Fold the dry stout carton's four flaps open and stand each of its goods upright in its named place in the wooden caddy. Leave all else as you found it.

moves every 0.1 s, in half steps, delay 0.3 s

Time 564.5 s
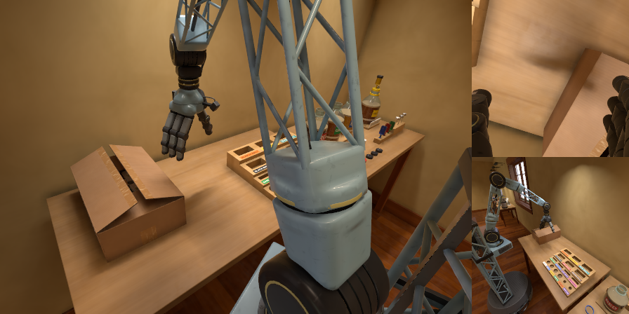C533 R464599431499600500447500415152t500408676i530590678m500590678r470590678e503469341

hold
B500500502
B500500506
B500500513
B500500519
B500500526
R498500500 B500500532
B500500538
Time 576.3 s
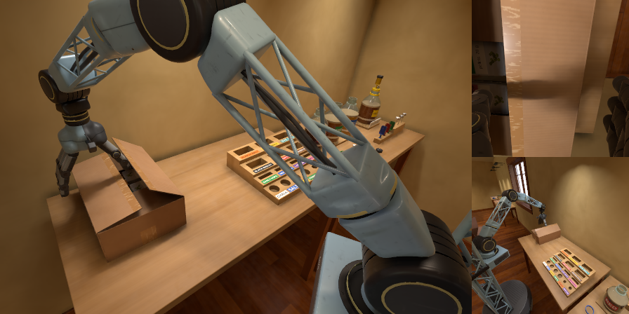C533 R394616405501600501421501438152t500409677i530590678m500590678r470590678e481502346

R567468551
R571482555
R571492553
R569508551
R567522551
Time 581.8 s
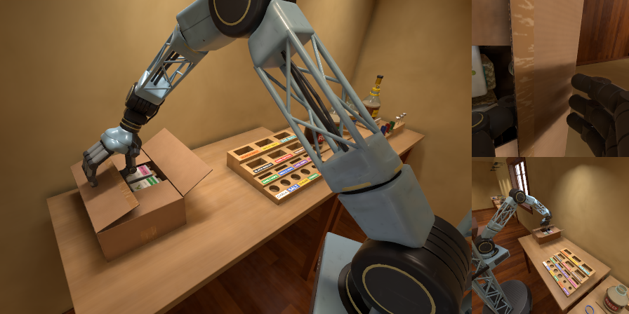C533 R397620408454582465435442450050t500462676i530535678m500535678r470535678e504499374

R467438475
R449436462
R435444452
R428460444
R424482440
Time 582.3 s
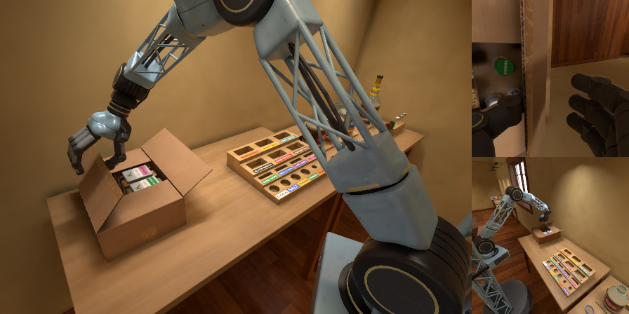C533 R392607403454582465435442450050t500462676i530535678m500535678r470535678e505495369

R420504439500500500500
R424524442e449530476
R429544447
R440562454
R453576463
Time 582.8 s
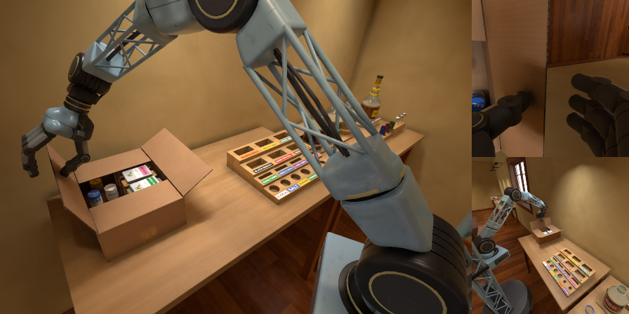C533 R372601388455582465435443450050t500462676i530535678m500535678r470535678e496497362

R467574475
R482560485
R493538493
R500520498
R502496500
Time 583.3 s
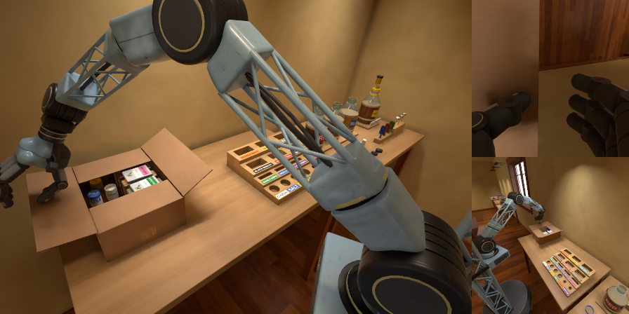C533 R358620378455582465435443450050t500462676i530535678m500535678r470535678e482509360

R505472505
R513446510
R522426517
R526426518501504496500e524460477
R521440511502512488500e512464463
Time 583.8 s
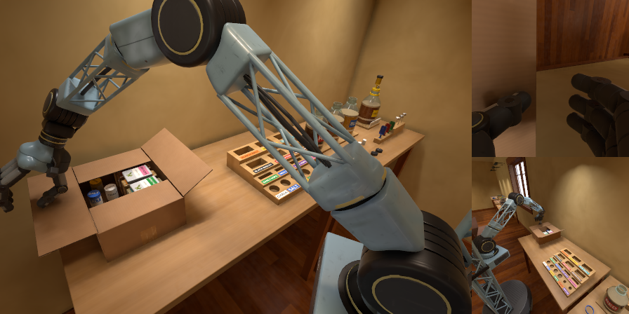C533 R359619378455582465435443450050t500462676i530535678m500535678r470535678e483509361

R521456505501524478500e502470450
R537464512501538464500e495474439
R550466516501548454500e488484435
R558472517500554449500e480496442
R562480519498558445500e473510453
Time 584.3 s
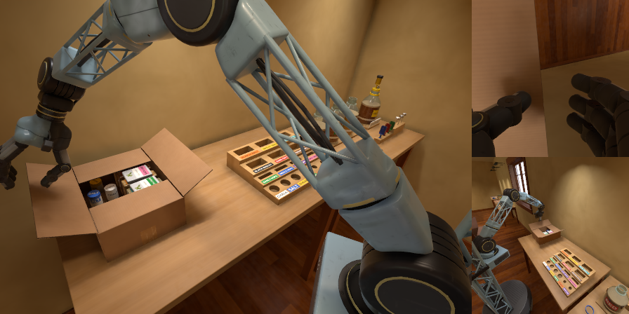C533 R366603382460587471423451459050t500462676i530535678m500535678r470535678e488499354

R567482524497562441500e462524468
R569486527497564439500
R569498525495564437500
R569510525493566436500
R567530526491566438500
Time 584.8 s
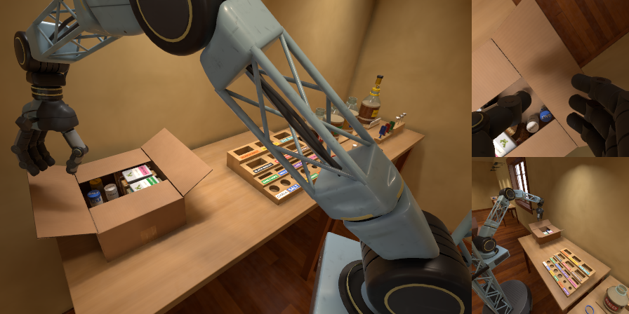C533 R383597387493598481400494508050t500462676i530535678m500535678r470535678e483499341

R561550525487562441500
R546572519485554451500
R528582514485542463500
R515568506489526478500
R508546503494514489500
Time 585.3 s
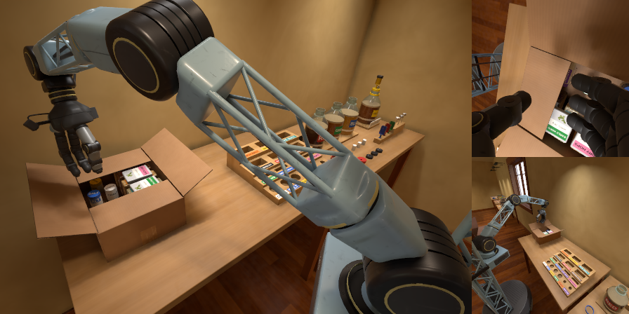C533 R401605394531588464436548560050t500462676i530535678m500535678r470536678e469520349

R502522498
hold
hold
R502504500
R507524497
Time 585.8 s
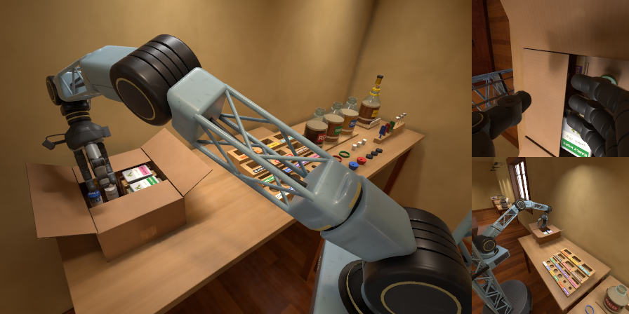C533 R403616395535582455450557565050t500462676i530535678m500535678r470536678e465530355

R509548491
R510564489e487516490
R510564489
R515546482500500500500
R523522471
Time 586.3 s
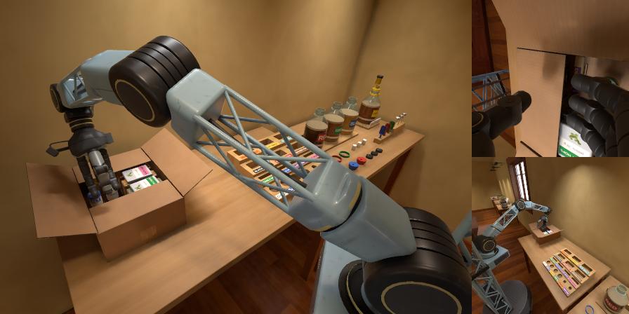C533 R405625393535582455450557565050t500462676i530535678m500535678r470536678e464532354

R530504460
R535496455
R525478467
R512462486
R505456497
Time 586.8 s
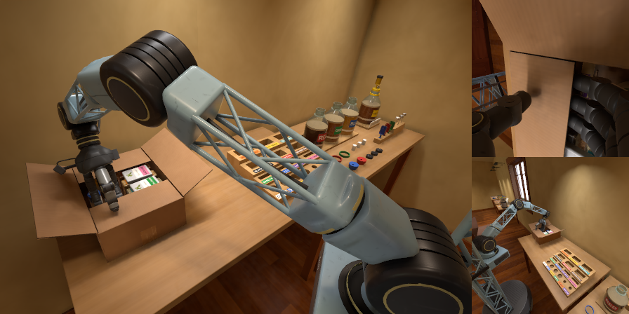C533 R410631386535582454450558565050t500462676i530535678m500535678r470536678e464528350

R503458496
R505452491
R513444484
R525438467e525448465
R535436455
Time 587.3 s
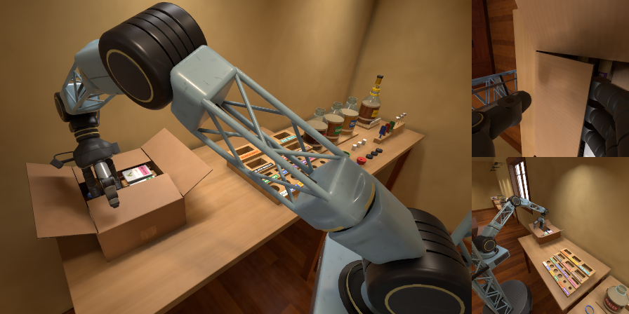C533 R413620382535582455450557565050t500462676i530536678m500536678r470536678e469517345

R544446440
R550460435
R555482429
R555504429
R553526433
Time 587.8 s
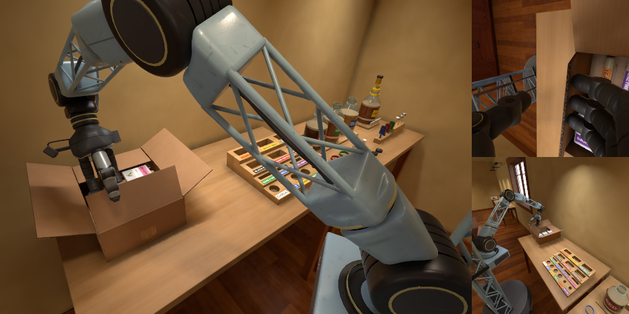C533 R422607371535582455450557565050t500462676i530536678m500536678r470536678e477504336

R547544440
R538560449e500494476
R528568462e489506482
R518560476
R510542489
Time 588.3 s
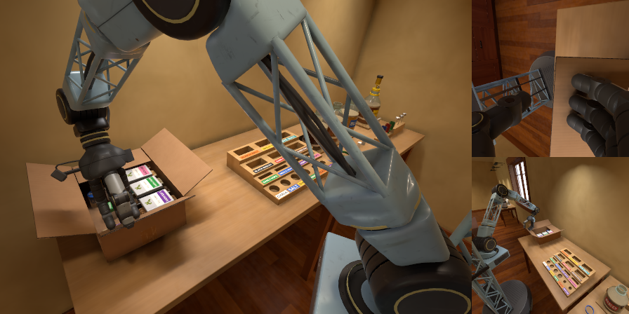C533 R436613354535582455450557565050t500462676i530536678m500536678r470536678e486492326

R505524497
hold
R497484504
R495466509
R488472523504500503500
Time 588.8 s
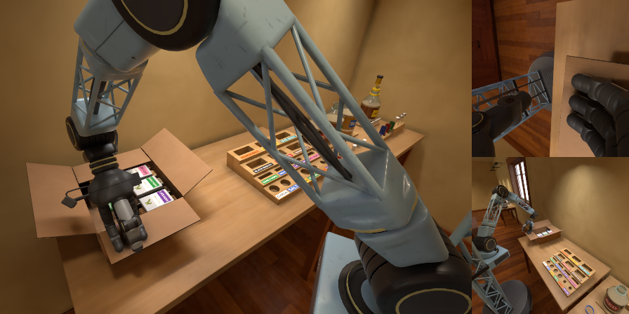C533 R439624349535582455450558565050t500462676i530536678m500536678r470536678e483494324

R480490537505500505500
R471502560509500507500
R464504577511500508500
R464514577511500508500
R467526568511500508500
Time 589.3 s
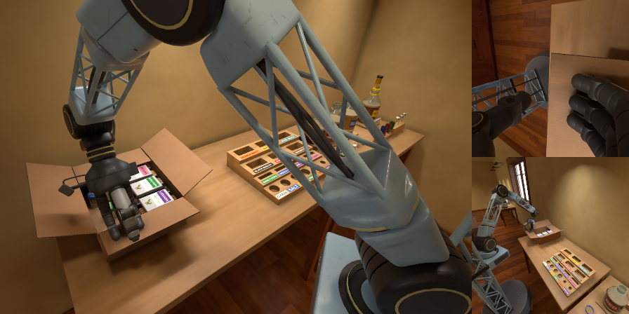C533 R435620357532585458448553567050t500462676i530536678m500536678r470536678e484494327

R482542542e476528511
R494550513
R508538489502500502500
R518516476
R525502471
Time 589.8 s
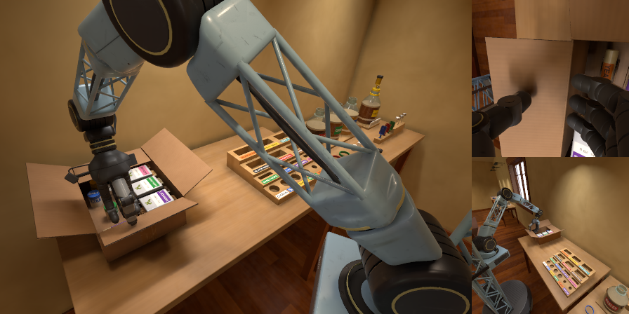C533 R428628371529589464446546570050t500462676i530536678m500536678r470536678e478501332

R523500469
R524502465t500501500i500499500m500499500r500499500
R526502463t500504500i500498500m500497500r500497500
R525502465t500505499i500497500
R524502465
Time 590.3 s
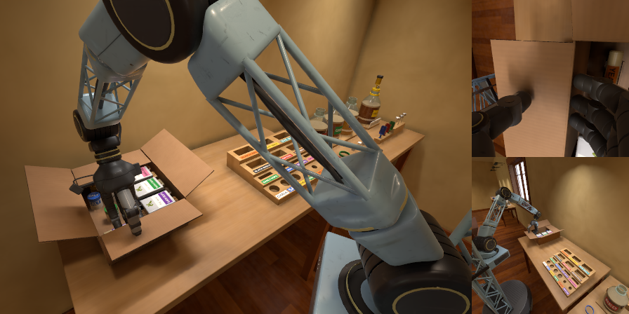C533 R432630366527590465445544571053t500462676i530538678m500539678r470539678e481497328

R523502467
R521502469
R515502478
R508498489
R500488498t500499500i500499499m500498499
